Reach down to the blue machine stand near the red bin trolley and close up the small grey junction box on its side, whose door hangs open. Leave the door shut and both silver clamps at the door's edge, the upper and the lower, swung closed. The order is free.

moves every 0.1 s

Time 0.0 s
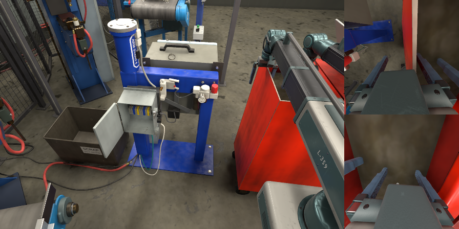C543 R647653462500600500599500487080e651590437 L611653473500600500599500486080e607590448

R500498499 L500498499
R500496499 L500496499
R500491499e500493501 L500491499e500493501
R500483499e500485501 L500483499e500485501
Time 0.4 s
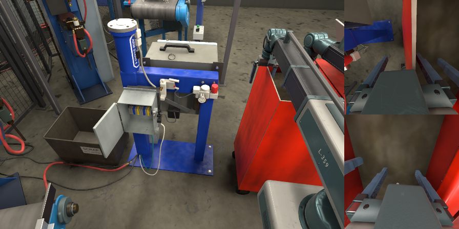C543 R647651462500600499599500486080e651589437 L611651473500600500599500486080e607589448

R500476499e500480501 L500476499e500480501
R500471499e500477501 L500471499e500477501
R500468499e500477501 L500468500e500477501
R500469500e500478501 L500469500e500478501
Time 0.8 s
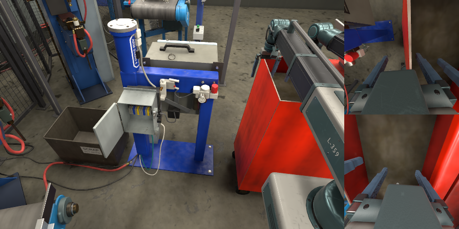C543 R647641462500600499599500487080e651579437 L611641473500600500599500486080e607579448

R500470500e500478501 L500470499e500478501
R500470499e500478500 L501470499e500478500
R500470499e500478500 L501470499e501478500
R500469499e500478500 L500469499e500478500
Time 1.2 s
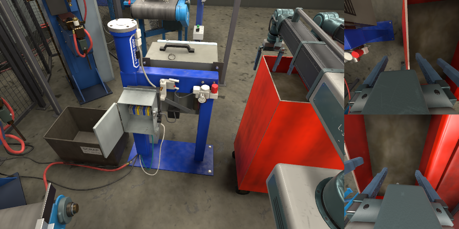C543 R647631462500600499599500487080e651569437 L611631473500600500599500486080e607569448

R500469499e500478500 L500469499e500478500
R500470499e500478500 L500470499e500478501
R500474499e500478500 L500474499e500478501
R500481499e500483500 L500481499e500483501
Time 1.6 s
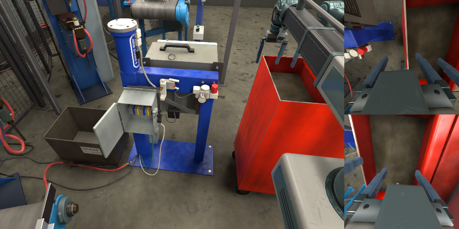C543 R647621462500600499599500487080e651559437 L611621473500600500599500486080e607559448

hold
hold
R500499499 L499499499500500500460
R500498495 L494498499502500500460
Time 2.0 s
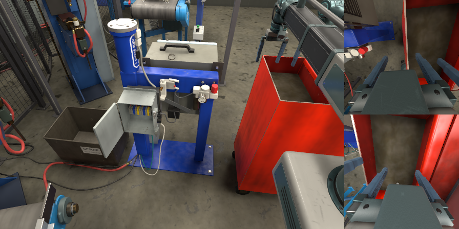C543 R647621462500600499599500487080e651558437 L610621473500600500599500486080e607558448

R499497490 L486497498503500500460
R497497482 L474497497506500499500
R496498475 L463497496508500499460
R496498471 L456496495509500499470
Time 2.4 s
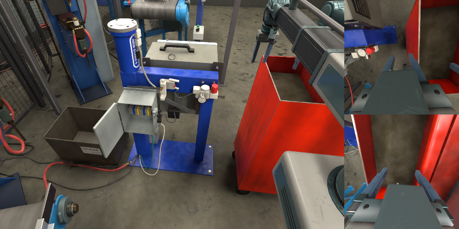C543 R646621454500600500599500487080e650558430 L598620472502600509599500486040e597558442

R496498470 L454495496510500499500
R496498470 L454495496510500499500
R496498470 L455494495510500499500
R496498470 L455493495510500499500
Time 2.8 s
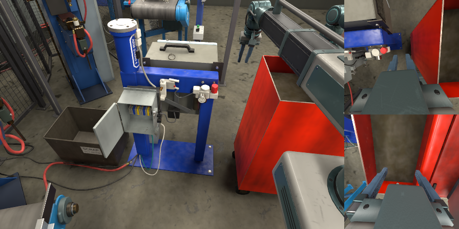C543 R644621441500600500599500486080e649558417 L578619470504597524599500486022e579558432

R496498470 L454492495510500499500
R496498470 L454492496510500499500
R496498470 L454491495510500499500
R496498470 L454490494510500499500
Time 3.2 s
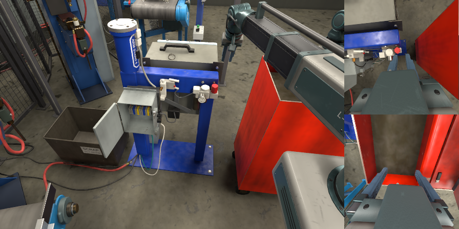C543 R642621429500600500599500487080e647558405 L558616469506593537599500486022e561558422

R496498469 L454490494510500499500
R496498469 L454489494510500499500
R496498470 L454488494510500499500
R496498470 L454488493510500499500
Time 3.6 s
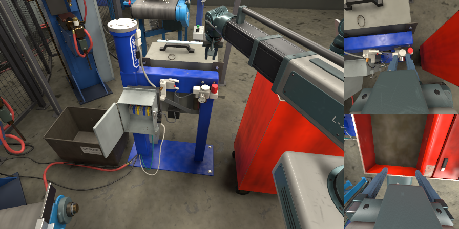C543 R640620416500600500599500487080e646558392 L538612466508586550599500485022e543558412

R496498470 L454487493509499499500
R496499470 L454486492510499499500
R496499470 L454485492510500499500
R497499470 L454485491510500499500
